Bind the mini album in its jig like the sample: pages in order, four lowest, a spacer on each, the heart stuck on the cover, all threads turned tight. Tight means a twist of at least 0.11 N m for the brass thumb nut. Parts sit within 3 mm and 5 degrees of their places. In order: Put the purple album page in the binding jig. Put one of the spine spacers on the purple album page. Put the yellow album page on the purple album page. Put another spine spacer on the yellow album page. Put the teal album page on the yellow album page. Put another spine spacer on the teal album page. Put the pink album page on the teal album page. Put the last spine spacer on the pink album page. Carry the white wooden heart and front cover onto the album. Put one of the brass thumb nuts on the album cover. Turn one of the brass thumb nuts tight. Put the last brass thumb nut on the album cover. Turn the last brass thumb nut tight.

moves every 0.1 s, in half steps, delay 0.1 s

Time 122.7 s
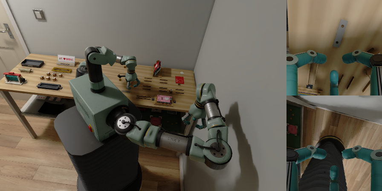C544 R578691394500600501461501408036t500474633i523513633m477513633e572645324 L482736515501600500430501571036t500526632i522487632m478487633e412677536

L464532509
L487518502500490500500
hold
hold
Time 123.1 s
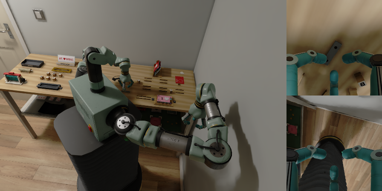C544 R578691394500600501461501408036t500474633i523513633m477513633e572645324 L476741517500600500420500560036t500526632i522487632m478487633e407679535

hold
hold
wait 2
L500498497
hold
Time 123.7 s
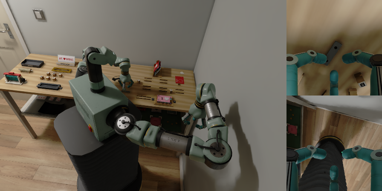C544 R578691394500600501461501408036t500474633i523513633m477513633e572645324 L476741517500600500420500560036t500526632i522487632m478487633e407679535

hold
hold
L500514497500502500500
L503528498500506500500
L502538496
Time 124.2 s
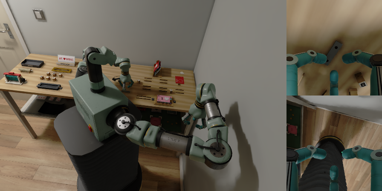C544 R578691394500600501461501408036t500474633i523513633m477513633e572645324 L476742517500600500420500560036t500526632i522487632m478487633e408680535

L500534497
L499524498
L499516498
L500510500
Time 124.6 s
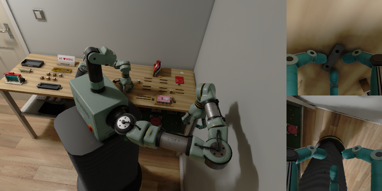C544 R578691394500600501461501408036t500474633i523513633m477513633e572645324 L476747517500600500421500562036t500526632i522487632m478487633e408682534

hold
L499502498
hold
Lt500495500i497502500m503502500
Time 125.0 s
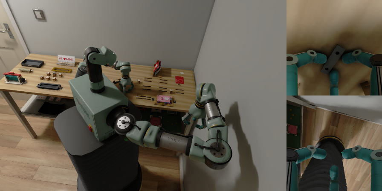C544 R578691394500600501461501408036t500474633i523513633m477513633e572645324 L477749517500600500421500562036t500526632i522487632m478487633e408683534

Li496502500m504503500
Lt500495500m504503500
Lt500497500i496502500m504503500
Lt500497500i496502500m504502500
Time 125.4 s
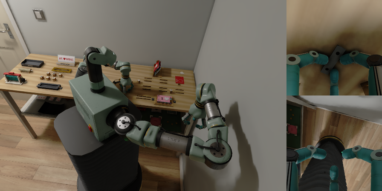C544 R578691394500600501461501408036t500474633i523513633m477513633e572645324 L476749517500600500421500562026t500520632i518489632m482490633e408683534

Lt500497500i496502500m504502500
Lt500502500i501500500m505502500
Lm505502500
Lm505502500
Lt500498499i497501499m502501498
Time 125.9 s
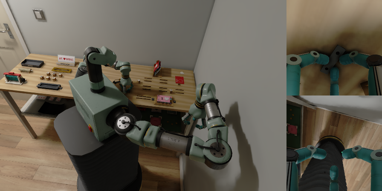C544 R578691394500600501461501408036t500474633i523513633m477513633e572645324 L476749517500600500421500562023t500521633i518490633m485492633e408683534

Lt500495498i495502498m503501497
hold
Lt500497499
L497492500
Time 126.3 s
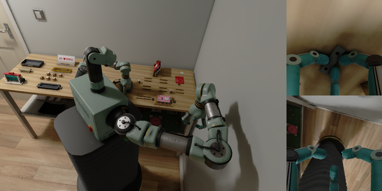C544 R578691394500600501461501408036t500474633i523513633m477513633e572645324 L476749517500600500421500562020t500518632i518490632m487494632e408683534

L497484500i495503498
L497470500e504480502
L500456500
L500444500
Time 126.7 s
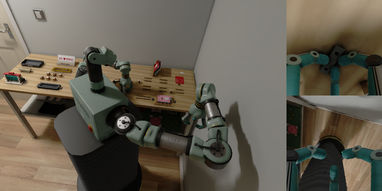C544 R578691394500600501461500408036t500474633i523513633m477513633e572645324 L476747517500600500421500562019t500518632i518490633m487494631e408682534

L499444498
L499456498
L499472498
hold
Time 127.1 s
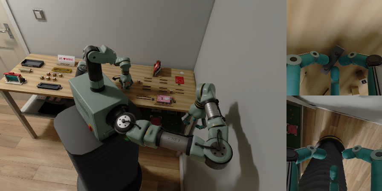C544 R578691394500600501461500408036t500474633i523513633m477513633e573644324 L476739517500600500421500562019t500518632i518490633m487494631e408677535

hold
hold
R500492530500496500500 L520490490501520502500
R500488564500492500500 L547484480500542503500
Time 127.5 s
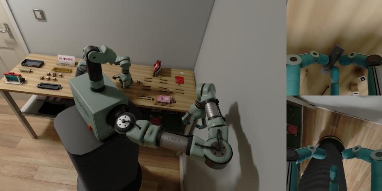C544 R578691394500600501461500408036t500474633i523513633m477513633e572644324 L476737517500600500422500562019t500518632i518490633m487494631e408677535

R504490611500488500500 L586478465500570503500
R506496634500488500500 L611476456499588506500
R504502628500490500500 L630478447499596506500
R502504600 L635480444499598506500
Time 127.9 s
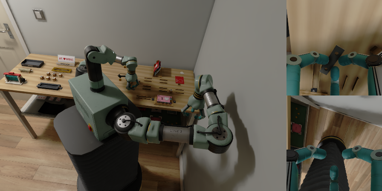C544 R579690411500600500467500406036t500474633i523513633m477513633e577641338 L490734511498600500451499587019t500518632i518490633m487494631e422676537

R500504557 L635486441496596505500
L634490439496592505500
L637498440496588505500
L637506440496582505500
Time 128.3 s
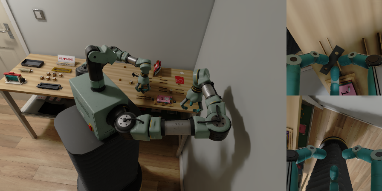C544 R579691421500600500469500405036t500474633i523513633m477513633e579641351 L513733502494600500503500600019t500518632i518490633m487494631e450672534

L636514442496578505500
L630520444495572506500
L609522455495560504500
L580520467497546502500
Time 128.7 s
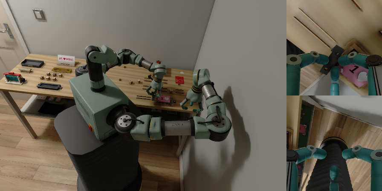C544 R579691421500600500469500405036t500474633i523513633m477513633e579641351 L535735493490599501545504589019t500518632i518490633m487494631e474669522

L543514481
L519506491499512498500
hold
hold
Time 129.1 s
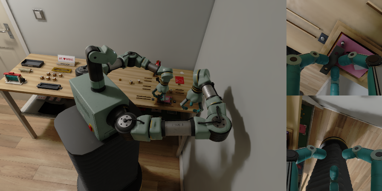C544 R579691421500600501469500405036t500474633i523513633m477513633e579641351 L544738489489599501559505581019t500518632i518490633m487494631e484669514

L496498501500500500500
hold
L496498505
L501498514
L502500523502500499500
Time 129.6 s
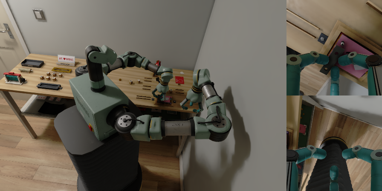C544 R579691421500600501469500405036t500474633i523513633m477513633e579641351 L544738489489599501559505581019t500518632i518490633m487494631e484670514

L502500526
L500500520
L499500513
L499500506
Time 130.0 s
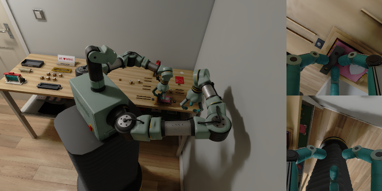C544 R579691421500600500469500405036t500474633i523513633m477513633e579641351 L544739493490599502559505581019t500518632i518490633m487494631e484669515

L498502504
L498504501
L497506500
L497506500
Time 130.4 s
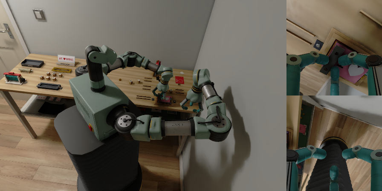C544 R579691421500600501469500405036t500474633i523513633m477513633e579641351 L545740494490599502559504581019t500518632i518490633m487494631e484670515

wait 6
L496498501
hold
hold
L496504501500500497500
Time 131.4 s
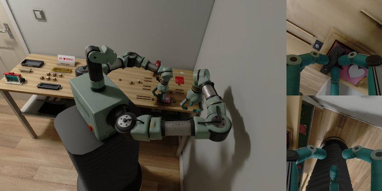C544 R579691421500600501469500405036t500474633i523513633m477513633e579641351 L544740494490599502559504581019t500518632i518490633m487494631e484670515

L494510499
L494512499501500494500
L496510501
hold
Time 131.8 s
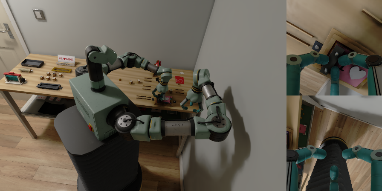C544 R579691421500600501469500405036t500474633i523513633m477513633e579641351 L544742494491600502559503581019t500518632i518490633m487494631e483672515

hold
hold
hold
Lm501499500
Lt500502500i498501498m499497500
